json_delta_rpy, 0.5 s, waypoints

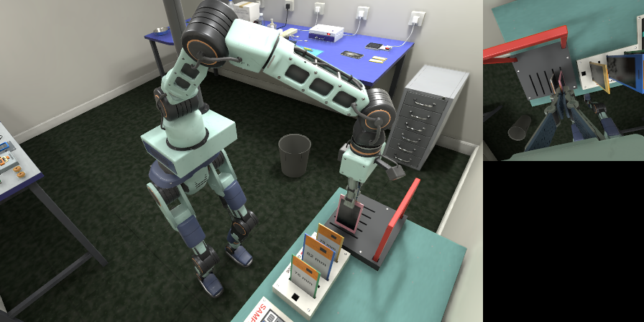R 570 135 146, 0 0 -100, 5 -100 0, 1. Base. Camera 733 -361 746, -57 47 -67, 71 70 -10

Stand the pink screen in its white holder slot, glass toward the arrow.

{"arm": {"position": {"x": 4.0, "y": -78.8, "z": 138.3}, "rotation": {"roll": 0.2, "pitch": 0.2, "yaw": -9.0}, "grip": 0.00}}
